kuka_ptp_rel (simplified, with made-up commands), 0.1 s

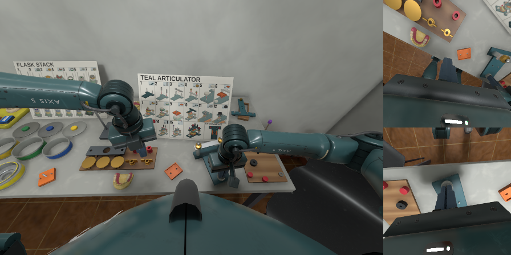R joints 61 40 -86 122 -117 89 72, 335 -121 39, 0 0 -100, -15 99 0, 2. L joints 105 43 -111 124 -87 75 -86, 363 146 150, 0 0 -100, 28 -96 0, 0. Torso joints 404. Base. Head -2 47. Camera 110 -2 532, 69 -2 -73, -3 -100 0

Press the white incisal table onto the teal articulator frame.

R: PTP_REL {A1 -0.04, A2 -0.07, A3 0.00, A4 -0.31, A5 0.05, A6 -0.10, A7 -0.22}
R: GRIP(15.0)
L: PTP_REL {A1 -0.14, A2 -0.09, A3 -0.05, A4 -0.31, A5 0.01, A6 -0.06, A7 -0.23}
L: GRIP(0.4)
